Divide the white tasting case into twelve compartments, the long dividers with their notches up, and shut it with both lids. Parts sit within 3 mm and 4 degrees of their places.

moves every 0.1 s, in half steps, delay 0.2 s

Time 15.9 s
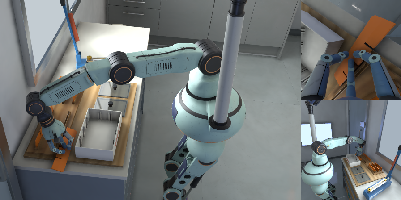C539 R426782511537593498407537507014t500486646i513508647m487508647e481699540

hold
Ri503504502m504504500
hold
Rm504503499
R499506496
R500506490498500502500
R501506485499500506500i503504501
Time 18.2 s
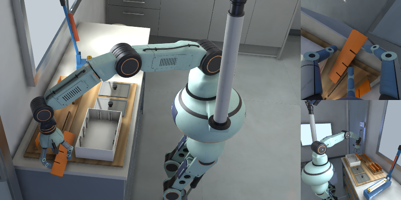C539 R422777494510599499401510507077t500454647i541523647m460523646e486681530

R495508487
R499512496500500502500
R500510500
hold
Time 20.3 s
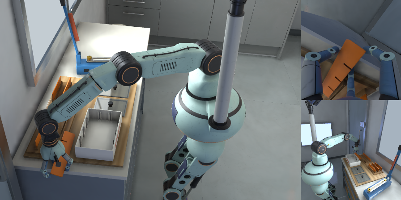C539 R422788490505600500400505505064t500460647i535520646m465520646e487687527

R508500500t500508498i491495498m509495498
R506498501t500504500i497498500m504498500
R502498500t500505499i494496499m506496499
Rt500510498i489494497m510494497
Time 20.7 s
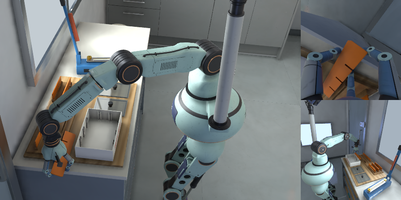C539 R423788490505600500400505505051t500466646i528517646m471517645e487685527

Rt500513496i485491495m514492495
Rt500507498i493495498m507496498
Rt500505499i495497499m505497499
R502498500t500501501i501500501m499500501
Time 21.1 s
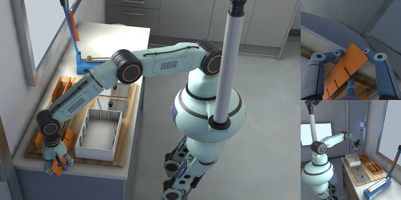C539 R423788490505600500400505505026t500476643i517510642m483510642e487685527

Rt500503500i498499500m501499500
R504496501t500508498i492495497m508495498
R506496501t500511497i489493495m511494496
Ri490495496
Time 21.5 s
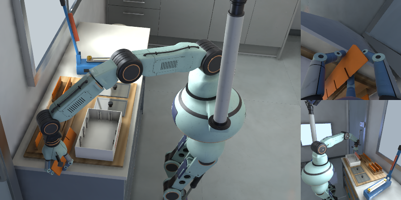C539 R424787490505600500400505505020t500480643i515508642m485509642e487684527

R502500500t500503500i497498500m503498500
Rt500500502i502501503m498501503
Rt500498502i505502504m495503504
Rt500498502
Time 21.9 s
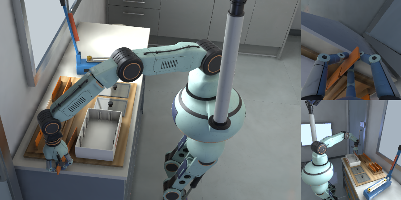C539 R425787490505600500400505505006t500486643i508505641m492505641e487683527

Rt500496502i506503503m494503503
Rt500492502i509505503m491505503
Rt500489502i511506503m489506503
Ri509505502m491505502
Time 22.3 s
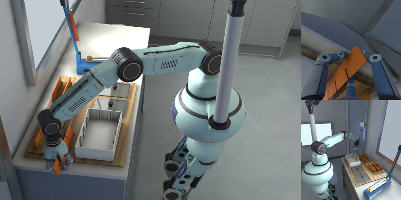C539 R425787490505600500400505505020t500481646i515509645m485509645e487683527

Rm495503501
hold
hold
hold
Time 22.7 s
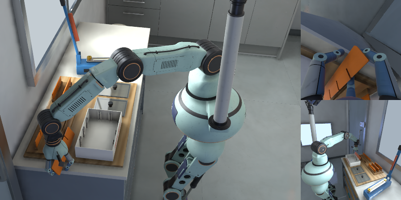C539 R425787490505600500400505505038t500473647i523514647m476513647e487683527

hold
R504496501500502502500t500503500i498499500m502499500
R509494502501506504500t500503499i497498499m503498499
R509490504501506504500t500507498i491495497m509495497
R508486508t500509497i489493496m511494496
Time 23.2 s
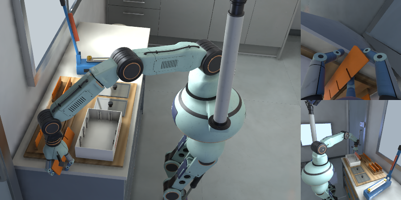C539 R425787490504600500400504507036t500474647i523513647m477513647e488680527

R505482511499502504500t500503501i498499501m502499501
R501482514t500501501i500500502m500500502
R502478518501500504500i503502502m498501502
R501478522501500504500t500503499i496497498m504497498
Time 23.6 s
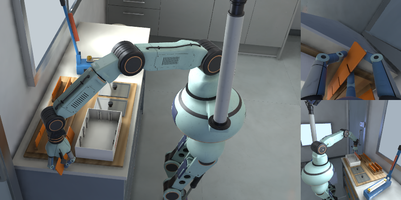C539 R426784492501600499400501509021t500481646i515509645m484509645e489674528

R503480524501500504500t500508497i490494495m510494495
R503484524501500504500t500511495i485491492m515491492
R503486524501500504500t500499502i502502503m498501503
R502492520t500498501i503502502m497502502
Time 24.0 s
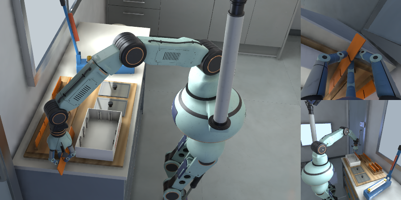C539 R427779497498600500400498509009t500486644i510506643m490506643e490666531

R501496512t500503499i498498499m502499499
Rt500498501i504502502m496502502
hold
Rt500496502i506503503
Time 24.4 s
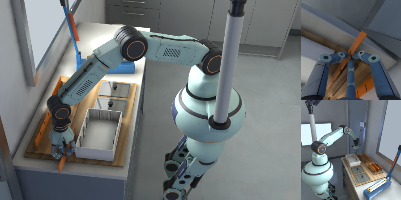C539 R427778500497600500400497509006t500487644i509505643m491505643e490664533

Rt500499501
Ri501501500
hold
R501500504
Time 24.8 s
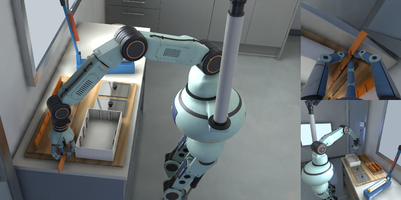C539 R427778500497600500400497509017t500483647i515508647m486508646e490664533

R502498510t500501500m501500500
R502496510500500498500t500504498i495497498m505497498
R502498508t500501500i501500500m501500500
Rt500503498i496498498m504498498
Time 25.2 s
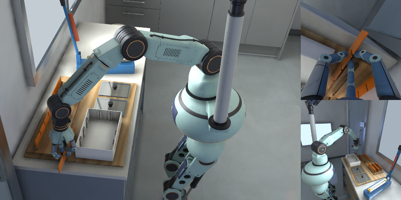C539 R427777502497600500400497509017t500484647i515509646m486508646e490663533

Rt500506497i493496496m507496496
Rt500503501i498499501m502498501
Rt500497502m496502502
Rt500496501i500500502
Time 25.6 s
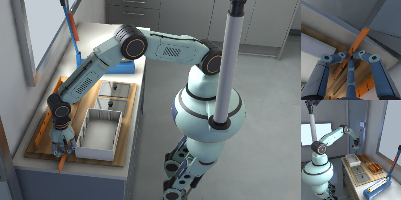C539 R427777502498600500400498509006t500488645i509506644m492505644e490663534

Ri498498501
Ri497498500
Ri496497500
Ri496497500
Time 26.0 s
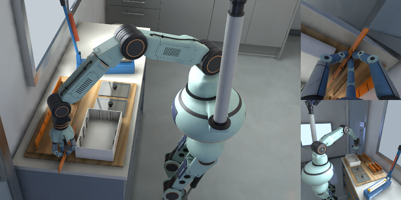C539 R427777502498600500400498509012t500484646i509506647m487508646e490663534

Ri496498500
Rt500503499i497498498m503498498
Rt500508497i491495494m510494495
Rt500512495i487492490m515491492
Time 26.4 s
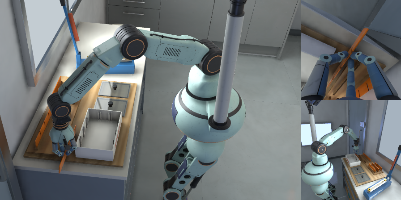C539 R428777502498600500400498509009t500484646i505503647m487508646e490663534

Rt500511494i487492490m513492492
Rt500510495m512493493
Ri487492491
hold
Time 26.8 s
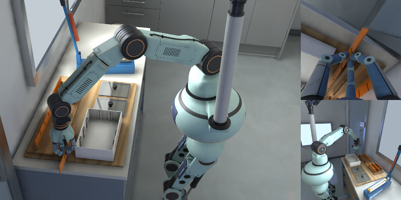C539 R428777502498600500400498509001t500488645i503503645m492504644e490663534

hold
Rt500517491i479487483m519490486
R500496500t500523486i473484474m526486478
R500482500i472483474m526486478
R500468500t500523486m526485478
R500452500t500523485
R500436500502500498500i472483473
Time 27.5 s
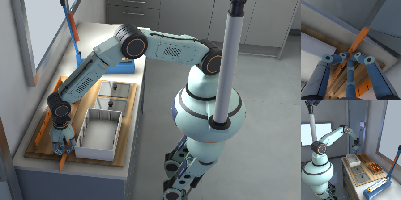C539 R427775502498600500400498509000t500489645i503503645m493503643e491660534

R503422503503500497500
R510416510504500499500
R535440529506500499500
R558470551505498497500
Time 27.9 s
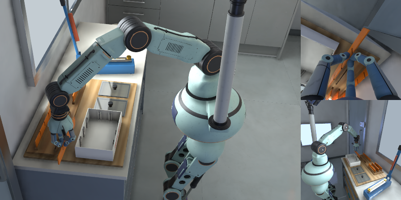C539 R428760503498600501400498509000t500489645i503503645m493503643e495651536

R569488561505500497500
R571496562505500497500
R571500560
R565502555503500497500
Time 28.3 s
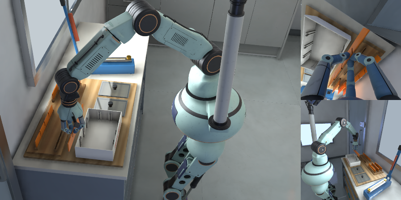C539 R441754514499600505400499509000t500489645i503503645m493503643e503637542

R548514541
R527526523
R510526510
R501518504502500500500
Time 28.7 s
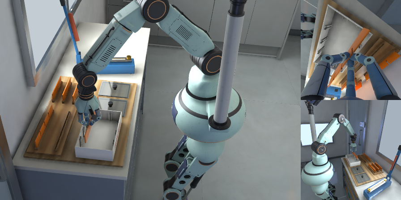C539 R453756525500600506400500508000t500489645i503503645m493503643e507632546

R500510502
hold
hold
hold
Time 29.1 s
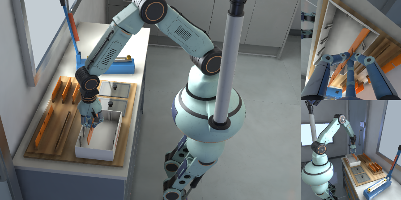C539 R453759526500600507400500508000t500489645i503503645m493503643e506633545

hold
R498508498500498500500
R497516497498496500500
R498520498
R500520500
R499514496
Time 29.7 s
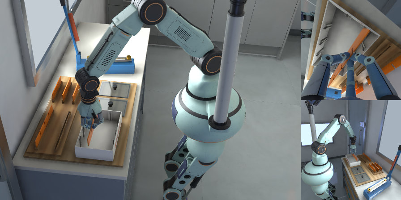C539 R453762525500600506400500507000t500489645i503503645m493503643e504635545

R498508492
R499506494498500500500
R500510500494500501500
R500514502492500502500
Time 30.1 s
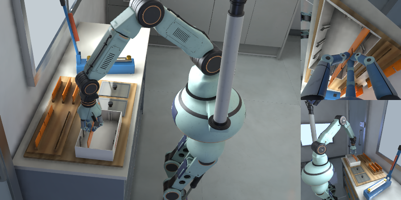C539 R453764524500600506400500506000t500489645i502503645m493503643e503636544

R500518502494500501500
R500524502496500499500
R500530500
R500532500
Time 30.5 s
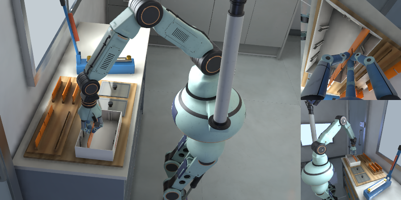C539 R453768525500600501400500506000t500489645i502503645m493503643e501638545

R500530500
R500524500
R500518500
R500512500
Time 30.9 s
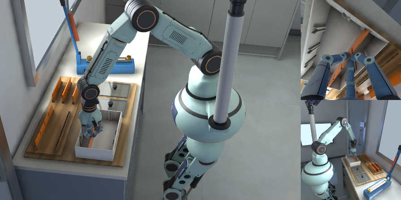C539 R453774525500600501400500506000t500489645i503503645m493503643e498642544

hold
hold
R500502500t500517490i478486482m521489485
Rt500506497i492495495m508496496
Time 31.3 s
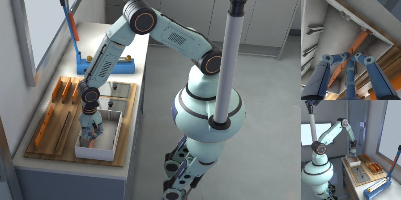C539 R453776525500600501400500507000t500489645i503503645m493503643e498643544

Rt500499500i501500500m499500500
Rt500497500i502501500m497501500
Rt500496500i504502500
hold
hold
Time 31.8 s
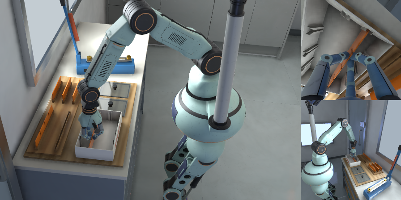C539 R453776525500600501400500507005t500486645i504504645m490505644e498643544

Rt500502500i501500500
hold
hold
R500498500
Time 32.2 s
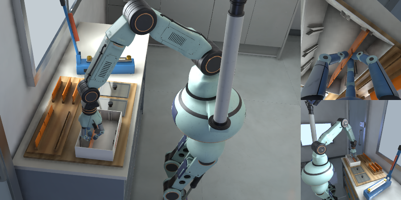C539 R453777525500600501400500507007t500486645i507505645m490505644e498643544

R500496500
R500490500
R500474500
R498458500t500496500i506504500m496503500
R486442503498500502500t500492501i512506501m492505502
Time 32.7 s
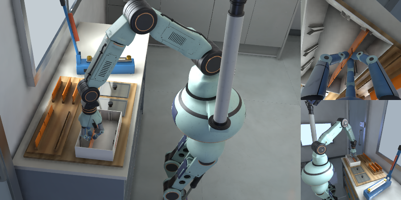C539 R453775525500600501400500507007t500486645i507505645m490505644e499641545

R466432505499500504500t500492501i512506501m492506502
R432454509501500504500m494504502
R402484511501500504500t500497500i504502501m496503501
R388500512501500506500
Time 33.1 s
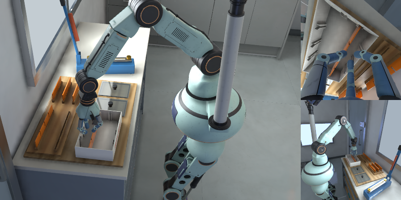C539 R448762526498600500400498506026t500478646i518511646m482510646e502637547

R390500514499500506500
R390498514500500508500i501500500
R390498514
R392498513501500506500
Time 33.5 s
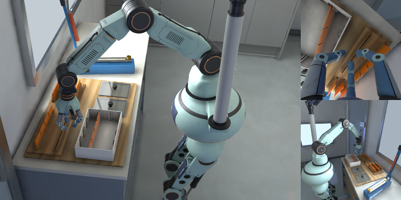C539 R424761528495600500400495507031t500476646i520512647m480512646e492649549

R397502514500500508500
R424516510
R456530506
R480528500
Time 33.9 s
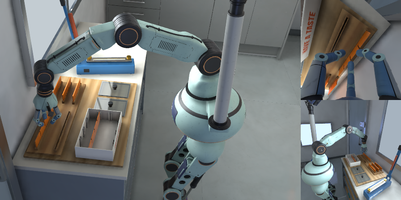C539 R401761531491600500401491507032t500476646i521512647m479512646e483667550

R494520499
hold
hold
hold
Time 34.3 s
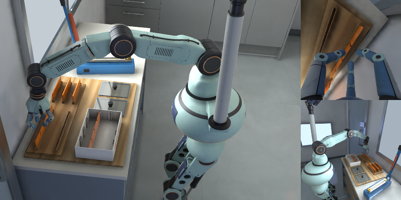C539 R397766531490600500401490507032t500476646i521512647m479512646e482673550

R500502500
hold
hold
hold
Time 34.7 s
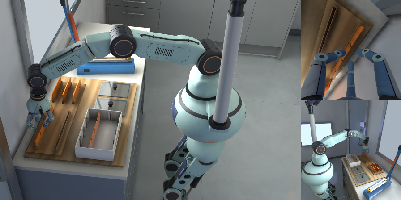C539 R397767531490599500401490506032t500476646i521512647m479512646e482673550

R500512500t500501500i497498499m503499499
R502526500t500505498i492496497m507496497
R502530500500502500500t500504500i497498500m503498500
R502528500t500502499i497498499m503498499
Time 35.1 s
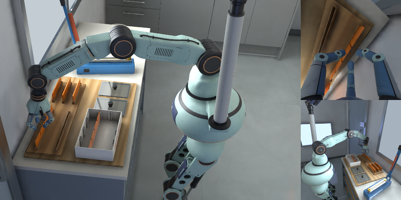C539 R397769531490599500401490507026t500478646i518510646m482511645e481674550

R502524500t500501502i501500502m499500502
R502520500t500501500i497498499m502499499
R500514500t500502501i498499501m501499501
R500506500t500504500i497498501m503499501
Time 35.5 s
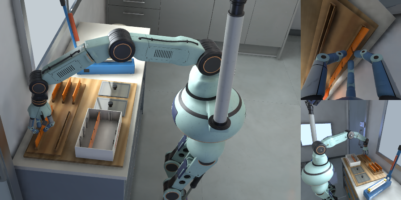C539 R398775531490599500401490507021t500480646i516509646m484509646e481677550

R500502500i498499501m502499501
Rt500505500i496498500m504498500
Rt500504500i495497500m504497500
Rt500504500m504498500
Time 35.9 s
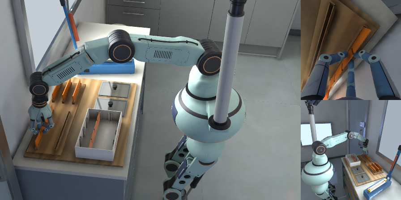C539 R398776531490599500401490507014t500485646i513507647m487508646e480678549

Rt500505500i495497500m504498500
Rt500499500i495497500m504497500
Rt500499500i494496499m504497500
Rm505497500
